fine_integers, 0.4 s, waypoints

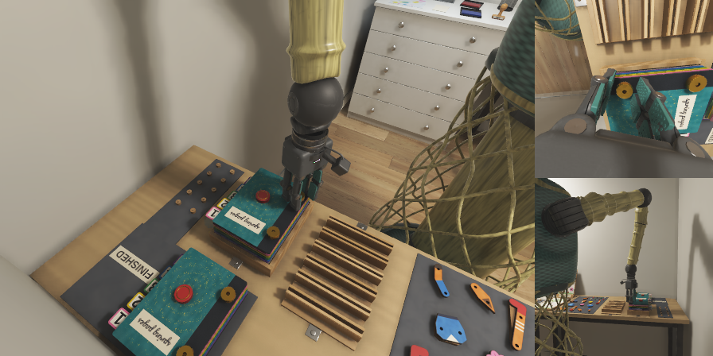R 586 -116 901, -1 0 -100, 98 20 -1, 36. Base. Camera 834 220 1375, -31 -62 -72, -91 42 3
58624,-11573,90147,-19832,-24303,120,3641,0,0,0

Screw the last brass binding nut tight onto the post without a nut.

58617,-11505,90097,-7880,-30348,68,3643,28,0,0
